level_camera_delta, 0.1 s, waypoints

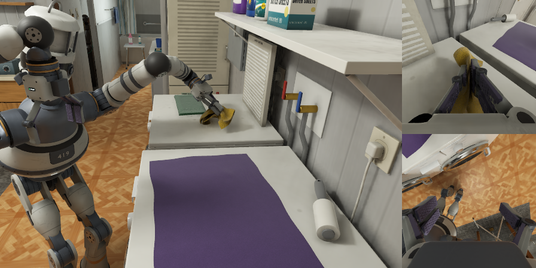R -345 313 631, 0 100 0, -32 0 -95, 120. L 92 438 1139, 66 49 -57, -62 -9 -78, 7. Camera 1375, 1 44 90, 100 -3 0

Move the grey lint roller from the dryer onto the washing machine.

R500499500500500500500 L524530480499495494493
